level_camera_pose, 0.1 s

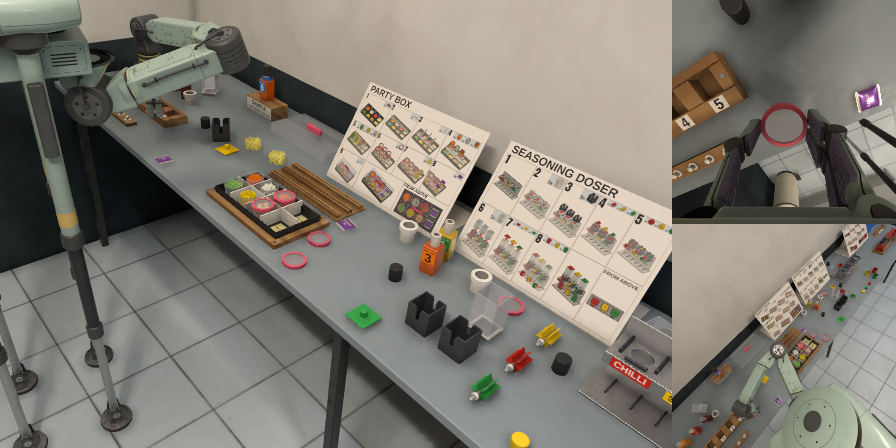R -519 714 1672, -1 100 1, 24 1 -97, 57. Base. Camera 819, 4 55 83, 100 -7 0
R370678668499600501524501403057 B500500500

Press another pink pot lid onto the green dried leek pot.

R384678663500600500520500402040
